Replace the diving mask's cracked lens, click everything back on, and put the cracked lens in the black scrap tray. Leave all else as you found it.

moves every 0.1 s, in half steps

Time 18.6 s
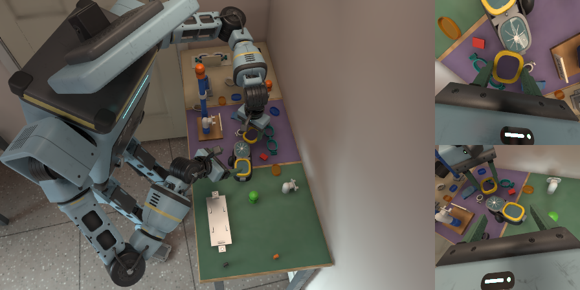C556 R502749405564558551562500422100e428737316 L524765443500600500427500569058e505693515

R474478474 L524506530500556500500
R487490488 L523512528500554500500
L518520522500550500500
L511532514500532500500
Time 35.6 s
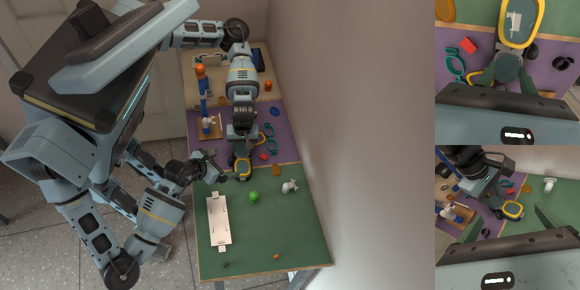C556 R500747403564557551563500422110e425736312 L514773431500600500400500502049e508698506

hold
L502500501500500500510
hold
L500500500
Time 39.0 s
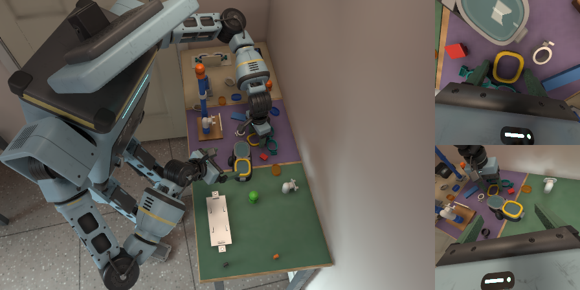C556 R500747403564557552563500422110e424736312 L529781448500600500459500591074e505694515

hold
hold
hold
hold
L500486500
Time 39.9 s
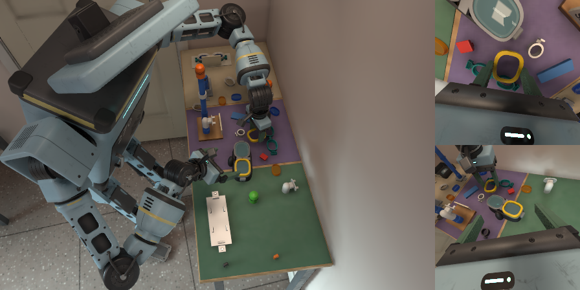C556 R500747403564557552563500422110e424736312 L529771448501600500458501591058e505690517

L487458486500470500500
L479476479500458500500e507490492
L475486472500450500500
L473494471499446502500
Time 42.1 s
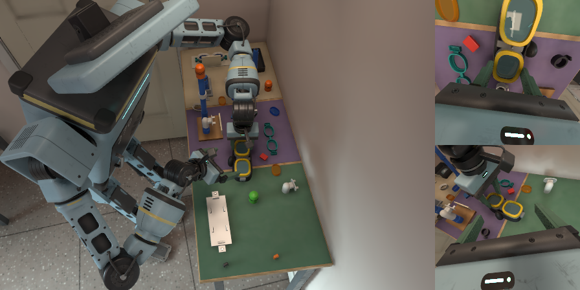C556 R500747403564557552563500422110e424736312 L514771431501600500400501502058e508697506

L500510500
L500506500
hold
L500502500
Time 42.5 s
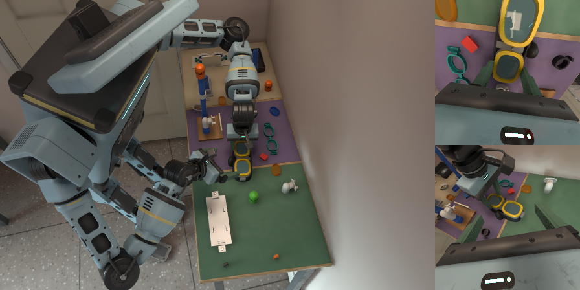C556 R500747403564557552563500422110e424736312 L514772431501600500400501502058e508697506

hold
hold
L502500501500500500510
L502500501500500500508
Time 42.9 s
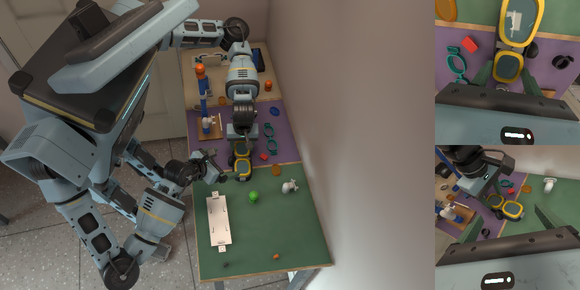C556 R500747403564557552563500422110e424736312 L514772432501600500400501502068e508697506

hold
L500500500
L500498500
L500490500
L500484500
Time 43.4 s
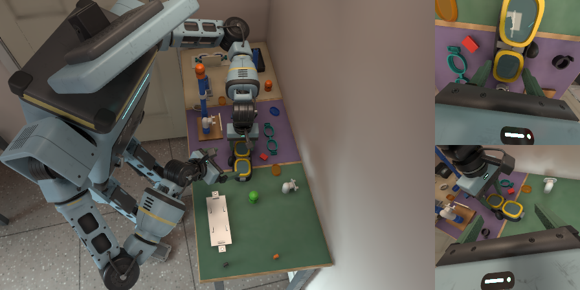C556 R500747403564557552563500422110e424736312 L514771432501600500400501502066e508697506

L500486500
hold
hold
L498500499500500500477
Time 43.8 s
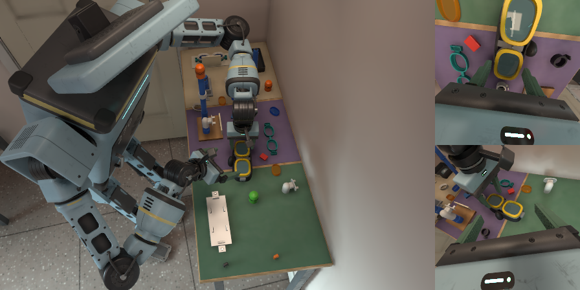C556 R500747403564557552563500422110e424736312 L514770432501600500400501502066e508696506

hold
hold
hold
hold
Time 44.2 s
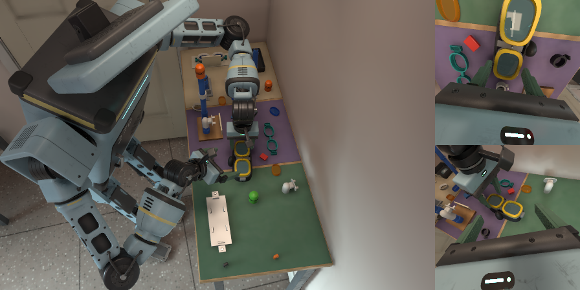C556 R500747403564557552563500422110e424736312 L514770432501600500400501502063e508696506

hold
hold
hold
L500502500
L500510500
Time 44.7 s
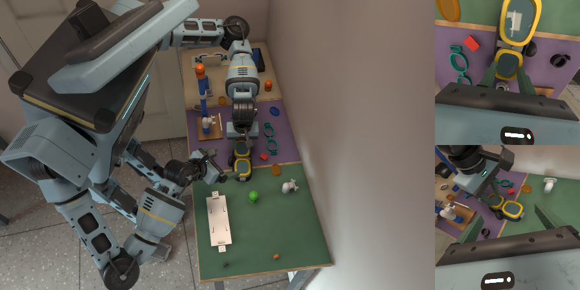C556 R500747403564557552563500422110e424736312 L514770431501600500400501502043e508696506

L500518500
L502522501
L502526501
L502530501
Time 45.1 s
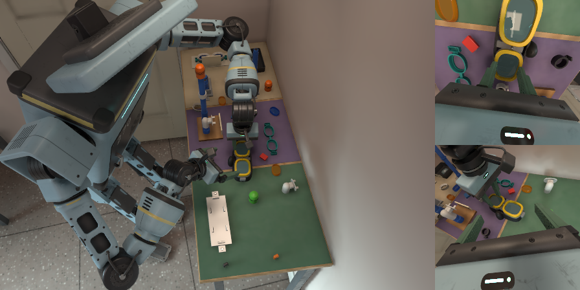C556 R499747403564557552563500422110e424736312 L514771432501600500400501502043e508697506

L502534501
hold
hold
L502506501
L504480499501502498500e505484504
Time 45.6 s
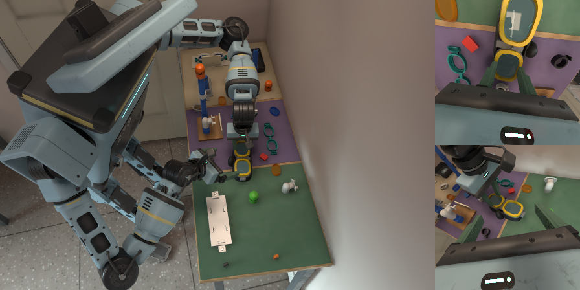C556 R499748403564557551563500422110e424736312 L514771432500600500400500502043e508697506

L521464494499514498500e509472497
L539462489498530499500
L553478482500546500500
L564492479500554500500
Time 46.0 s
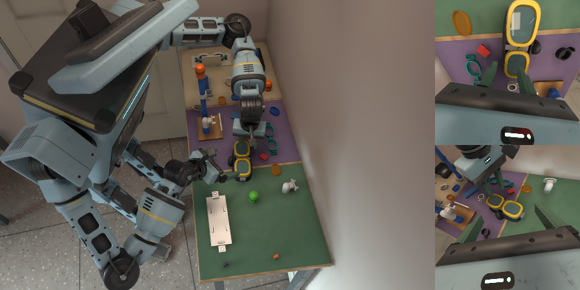C556 R500747403564557551563500422110e425736312 L519765430500600500402500518043e510693504

L569506479500556500500
L563516483501554498500
L541528487501548498500
L519534493500538500500
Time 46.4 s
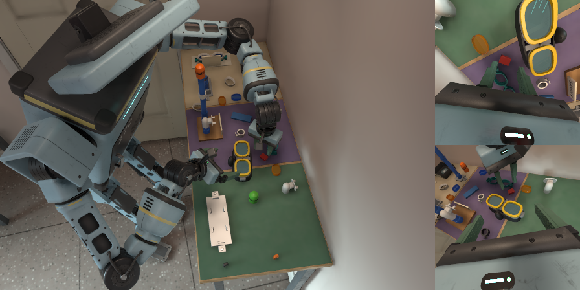C556 R500747403564557551563500422110e425736312 L534768425500600500419500558043e512693497

L507526498500522500500
hold
hold
hold
hold
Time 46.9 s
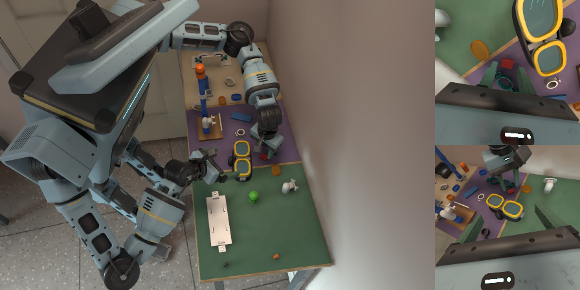C556 R500747403564557552563500422110e425736312 L534771425500600500425500566043e511694496

L502522501
L502542501e497514489
L500540500500502500500
L501522498
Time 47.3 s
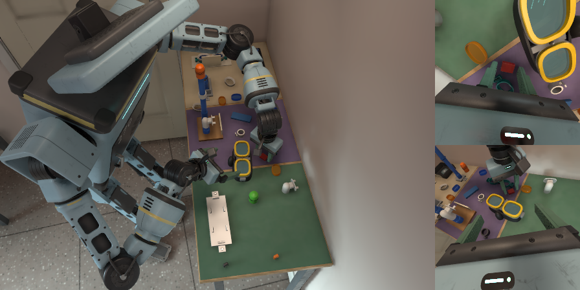C556 R500747403564557552563500422110e424736312 L535777425501600500425500566043e511697494

L498512499
hold
hold
L500500500500500500474
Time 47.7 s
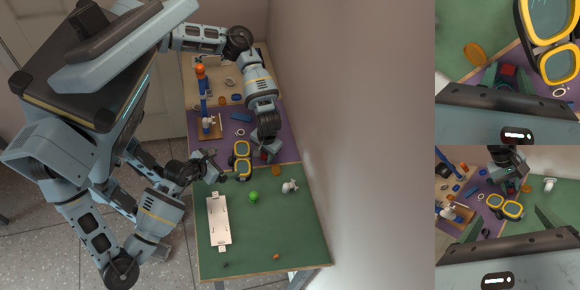C556 R500747403564557552563500422110e424736312 L535779425501600500425500567043e511697494

hold
hold
hold
hold
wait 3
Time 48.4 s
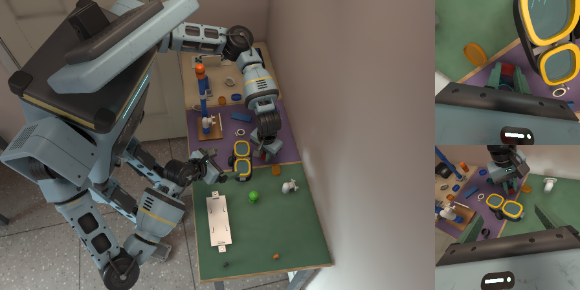C556 R500747403564557552563500422110e424736312 L535779425501600500425500567027e511697494

L500486500
L500468500
L500454500
L498448501500496500500
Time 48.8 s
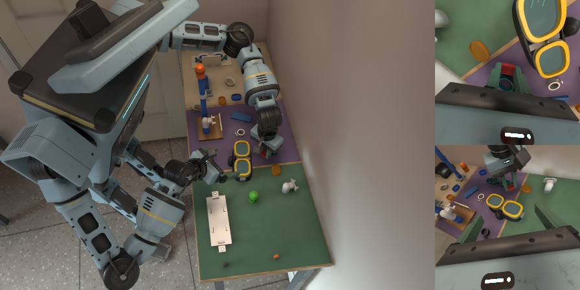C556 R500747403564557552563500422110e424736312 L535771425501600500425501566027e511695495

L488446499500484500500
L476452495500470500500
L457468491500456500500
L441484489499448502500e501496504
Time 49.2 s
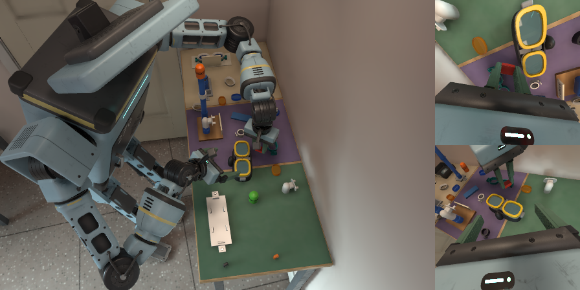C556 R500747403564557552563500422110e424736312 L530763424501600500413501550027e512691498

L434496489499446502500e500502500
L437504488500446500500
L447514489500450500500
L461522493499458502500
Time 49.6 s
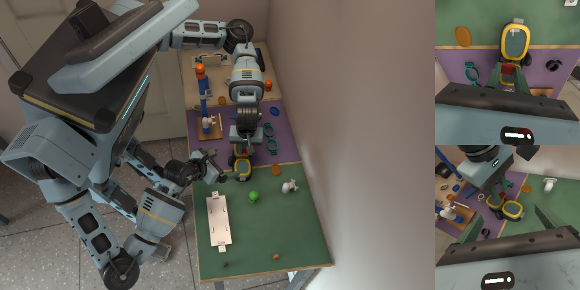C556 R500747403564557552563500422110e424736312 L516764422501600500401501513027e511693497

L478520496499474502500
L492516498
hold
hold
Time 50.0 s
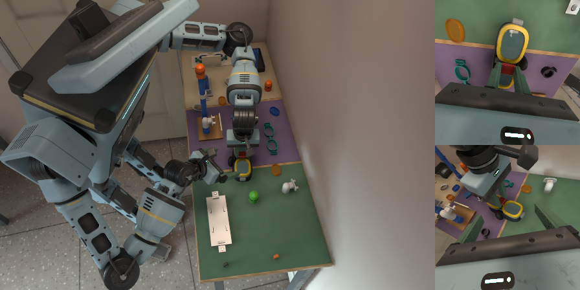C556 R500747403564557552563500422110e424736312 L513767421500600500400500502027e511696497

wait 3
L502502501
L502506499
L502510499
L500512500
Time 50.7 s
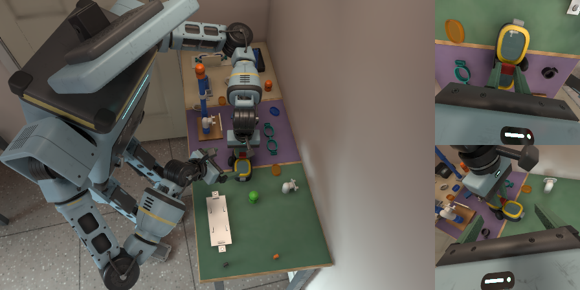C556 R500747403564557552563500422110e424736312 L514768421500600500400500502027e511696497

L500512500
L500510500
hold
L500502500
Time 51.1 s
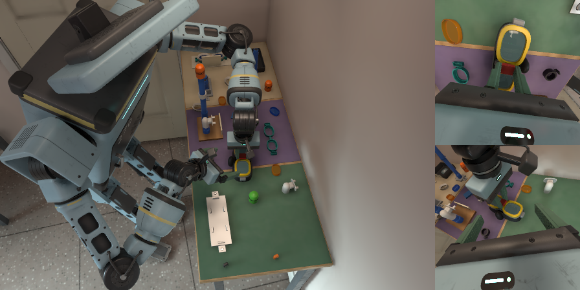C556 R500747403564557552563500422110e424736312 L514770421500600500400500502027e510697496

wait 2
L500506500
L500512500
L500520500
L500528500
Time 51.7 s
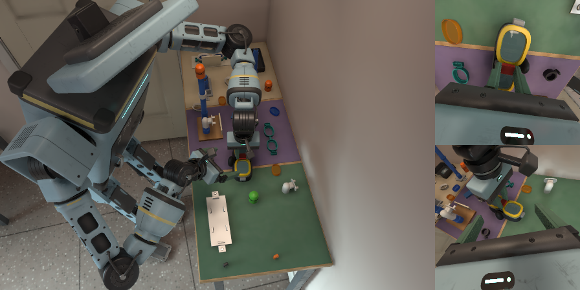C556 R499747403564557552563500422110e424736312 L514770421501600500400501502027e510698496

L500534500
L499538502
L502538501
L502538501500500500500
hold
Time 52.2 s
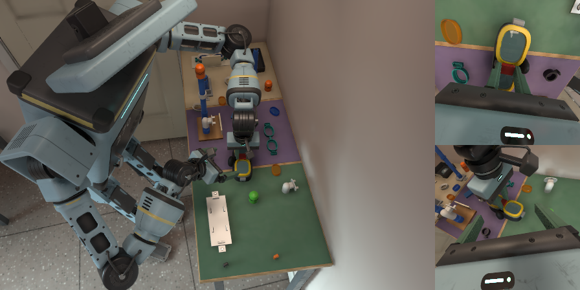C556 R499747403564557552563500422110e424736312 L514770421501600500400501502027e510698496

hold
L502522501
L502508501e502496501
L500502500
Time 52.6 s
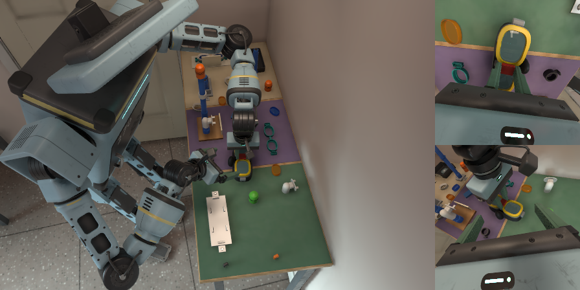C556 R499748403564557551563500422110e424736312 L514770421501600500400501502027e510698496

L500498500
L502496501
hold
L500498500
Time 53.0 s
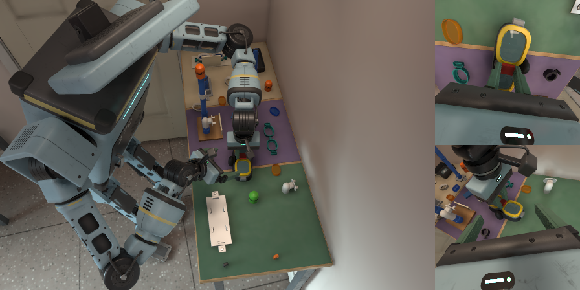C556 R500747403564557551563500422110e425736312 L514770421501600500400501502027e511697496

hold
hold
L500502500
L500504500500500500513
hold
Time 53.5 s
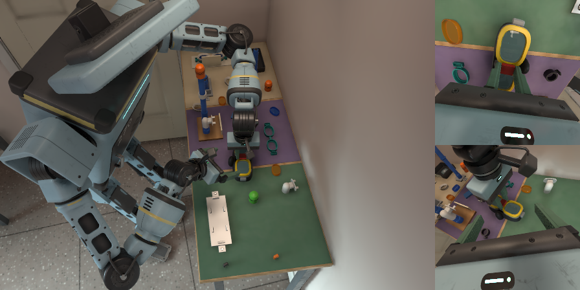C556 R500747403564557552563500422110e425736312 L514770421501600500400501502035e510697496

hold
hold
L500498500
L500490500
L497476503500500500540
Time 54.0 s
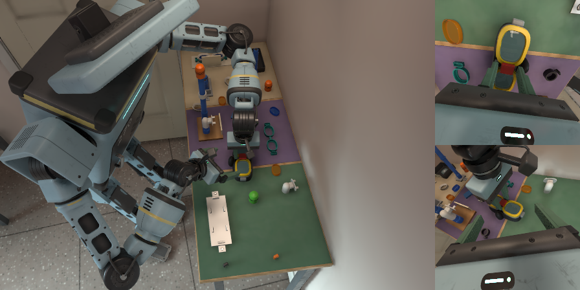C556 R500747403564557552563500422110e425736312 L514769421501600500400501502040e511697496

L492458514500500500540
L486442527500500500540
L477438541500500500540
L473440550500500500533
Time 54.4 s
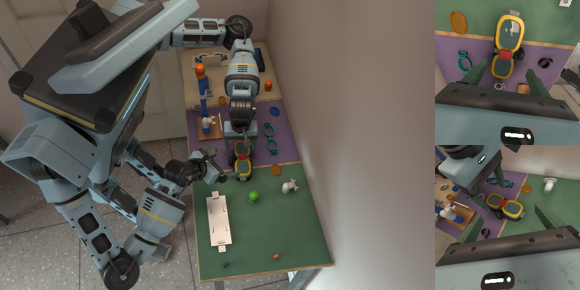C556 R500747403564557552563500422110e424736312 L511758426501600500400501502091e510692503

L474450545
L483464530
L492484514
L498496506
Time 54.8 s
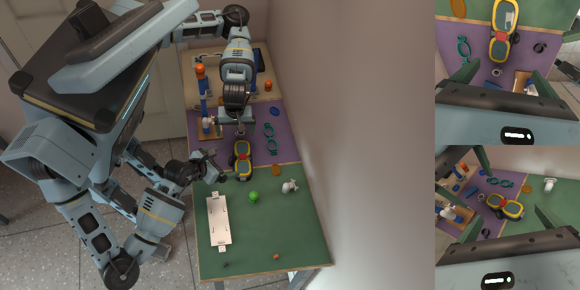C556 R500747403564557552563500422110e424736312 L507750433501600500400501502110e508688510

hold
L500500500
hold
hold
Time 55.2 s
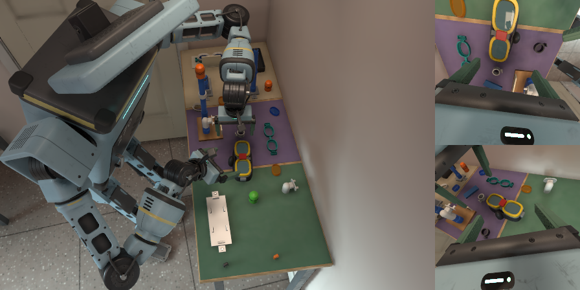C556 R500747403564557552563500422110e424736312 L507750434501600500400501502110e508688511

hold
hold
hold
hold
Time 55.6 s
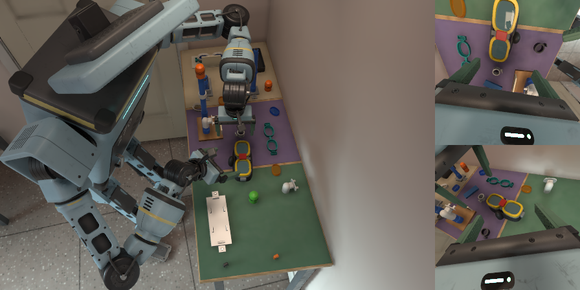C556 R500747403564557552563500422110e424736312 L507750434501600500400501502110e508688511

done
